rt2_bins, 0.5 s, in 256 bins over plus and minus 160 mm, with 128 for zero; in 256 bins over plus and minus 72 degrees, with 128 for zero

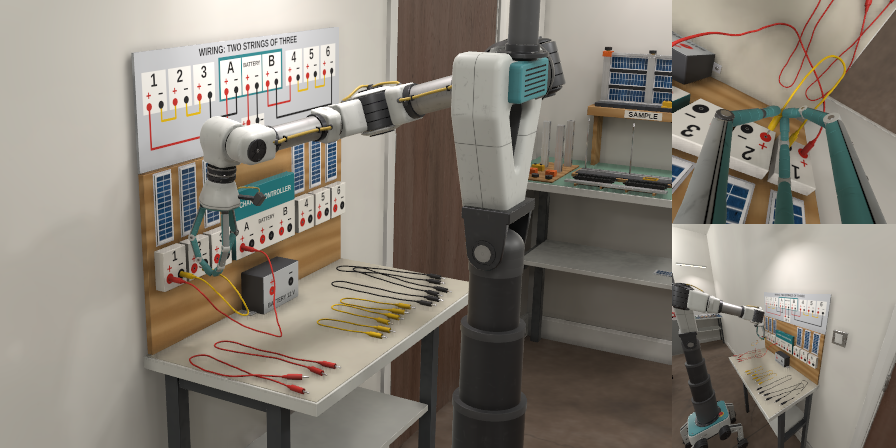R 598 82 972, 12 0 -99, 3 100 0, 3, tips 0 -13 199, 3 2 199, -6 5 200. Base. Camera -625 1631 1631, 49 -83 -27, -86 -51 0

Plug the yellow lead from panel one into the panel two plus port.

0 129 128 127 128 128 129 255 128 128 128 128 128 128 128 128 128 128 128 128
